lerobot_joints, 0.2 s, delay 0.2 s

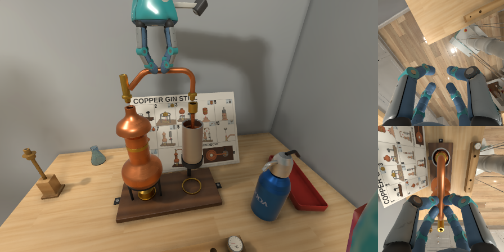R joints 76 58 -61 103 92 -97 -45, 456 -237 412, -1 0 -100, -26 97 0, 13, tips 0 -13 122, 13 0 122, 0 13 123, -14 0 122. L joints 80 60 -49 112 -78 108 -29, 403 226 500, 1 0 -100, -17 -99 -1, 32, tips 0 23 123, 22 0 123, 0 -23 123, -23 0 123. Torso joints 613. Base. Head -40 30. Camera 145 -58 472, 66 -56 -50, -64 -77 0
{"right_j1.pos": 75.7, "right_j2.pos": 58.1, "right_j3.pos": -61.0, "right_j4.pos": 102.8, "right_j5.pos": 92.4, "right_j6.pos": -96.7, "right_j7.pos": -44.9, "right_grip.pos": 11, "right_thumb_x.pos": 0.0, "right_thumb_y.pos": -13.3, "right_thumb_z.pos": 122.2, "right_index_x.pos": 13.1, "right_index_y.pos": 0.0, "right_index_z.pos": 122.1, "right_middle_x.pos": 0.0, "right_middle_y.pos": 13.5, "right_middle_z.pos": 122.6, "right_ring_x.pos": -13.7, "right_ring_y.pos": 0.0, "right_ring_z.pos": 121.8, "left_j1.pos": 79.6, "left_j2.pos": 60.1, "left_j3.pos": -49.3, "left_j4.pos": 111.7, "left_j5.pos": -78.4, "left_j6.pos": 107.9, "left_j7.pos": -29.1, "left_grip.pos": 25, "left_thumb_x.pos": 0.0, "left_thumb_y.pos": 22.9, "left_thumb_z.pos": 123.2, "left_index_x.pos": 22.5, "left_index_y.pos": 0.0, "left_index_z.pos": 123.3, "left_middle_x.pos": 0.0, "left_middle_y.pos": -22.5, "left_middle_z.pos": 123.2, "left_ring_x.pos": -22.7, "left_ring_y.pos": 0.0, "left_ring_z.pos": 122.9, "t1.pos": 613.1, "forward.pos": 0.0, "left.pos": 0.0, "turn_left.pos": 0.0, "pan.pos": -40.1, "tilt.pos": 30.1}

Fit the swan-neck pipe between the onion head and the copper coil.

{"right_j1.pos": 75.5, "right_j2.pos": 57.8, "right_j3.pos": -61.2, "right_j4.pos": 102.8, "right_j5.pos": 92.1, "right_j6.pos": -96.7, "right_j7.pos": -44.7, "right_grip.pos": 0, "right_thumb_x.pos": 0.0, "right_thumb_y.pos": 0.7, "right_thumb_z.pos": 113.5, "right_index_x.pos": -6.5, "right_index_y.pos": 0.0, "right_index_z.pos": 110.2, "right_middle_x.pos": 0.0, "right_middle_y.pos": -7.8, "right_middle_z.pos": 109.1, "right_ring_x.pos": 6.3, "right_ring_y.pos": 0.0, "right_ring_z.pos": 109.3, "left_j1.pos": 79.6, "left_j2.pos": 60.1, "left_j3.pos": -49.3, "left_j4.pos": 111.7, "left_j5.pos": -78.4, "left_j6.pos": 107.9, "left_j7.pos": -29.1, "left_grip.pos": 25, "left_thumb_x.pos": 0.0, "left_thumb_y.pos": 23.0, "left_thumb_z.pos": 123.2, "left_index_x.pos": 22.6, "left_index_y.pos": 0.0, "left_index_z.pos": 123.2, "left_middle_x.pos": 0.0, "left_middle_y.pos": -22.7, "left_middle_z.pos": 123.2, "left_ring_x.pos": -22.8, "left_ring_y.pos": 0.0, "left_ring_z.pos": 122.9, "t1.pos": 613.2, "forward.pos": 0.0, "left.pos": 0.0, "turn_left.pos": 0.0, "pan.pos": -40.0, "tilt.pos": 30.1}
